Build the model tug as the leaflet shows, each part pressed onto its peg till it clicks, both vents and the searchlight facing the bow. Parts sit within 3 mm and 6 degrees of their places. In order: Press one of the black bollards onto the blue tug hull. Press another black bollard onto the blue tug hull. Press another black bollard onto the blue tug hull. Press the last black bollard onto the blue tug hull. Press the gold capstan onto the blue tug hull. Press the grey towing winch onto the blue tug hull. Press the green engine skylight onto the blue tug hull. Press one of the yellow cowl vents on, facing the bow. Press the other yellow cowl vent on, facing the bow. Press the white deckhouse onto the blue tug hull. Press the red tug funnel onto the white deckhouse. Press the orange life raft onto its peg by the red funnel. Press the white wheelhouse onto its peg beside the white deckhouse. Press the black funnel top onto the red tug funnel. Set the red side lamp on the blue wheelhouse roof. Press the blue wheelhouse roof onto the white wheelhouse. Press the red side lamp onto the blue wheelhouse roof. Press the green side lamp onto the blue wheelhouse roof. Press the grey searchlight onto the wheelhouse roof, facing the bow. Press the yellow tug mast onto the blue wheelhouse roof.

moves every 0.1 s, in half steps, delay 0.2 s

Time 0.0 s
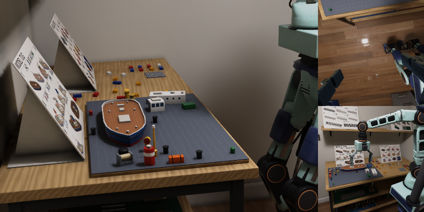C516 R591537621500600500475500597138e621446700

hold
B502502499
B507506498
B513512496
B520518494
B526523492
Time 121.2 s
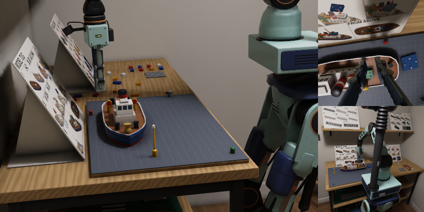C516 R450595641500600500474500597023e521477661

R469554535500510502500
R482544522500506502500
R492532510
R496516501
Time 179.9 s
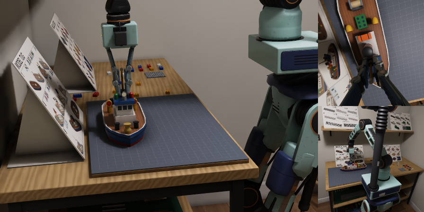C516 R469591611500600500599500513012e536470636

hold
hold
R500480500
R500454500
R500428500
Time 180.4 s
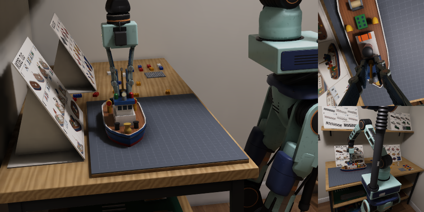C516 R469591611500600500599500513020e536470636

R502416502
R510410500
R523416501500500500540
R551442507500500500540
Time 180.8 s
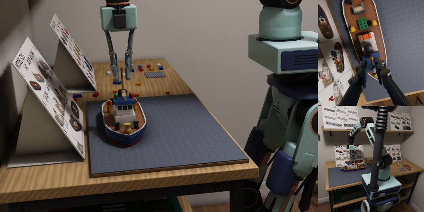C516 R470578611500600500599500513020e541464639

R574468512500500498540
R578488511502500498540
R568498510502500500531
R549502508
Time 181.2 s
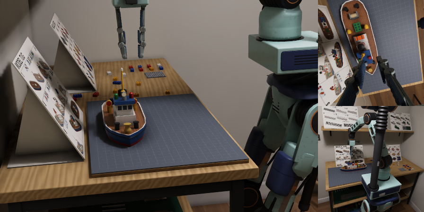C516 R480564613499600500599501513039e553456644

R532500505500500498500
R515500503
R504502501
hold
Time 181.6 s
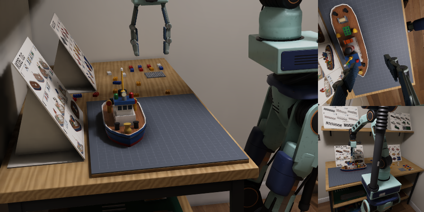C516 R491564614499600500599501513070e561451647

hold
hold
hold
hold
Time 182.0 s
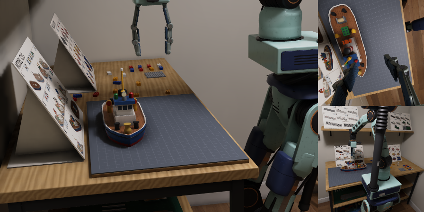C516 R492564614500600500599500513070e561451647

hold
hold
hold
hold
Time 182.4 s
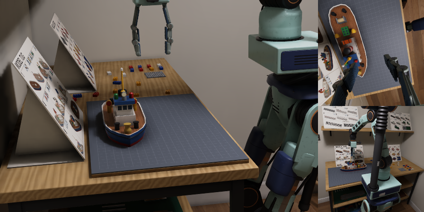C516 R492564614500600500599500513070e561451647

hold
hold
hold
hold
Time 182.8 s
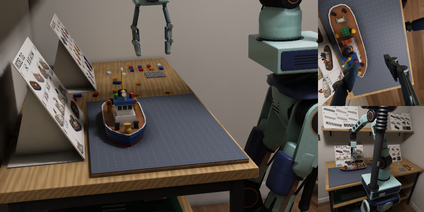C516 R492564614500600500599500513070e561451647

done
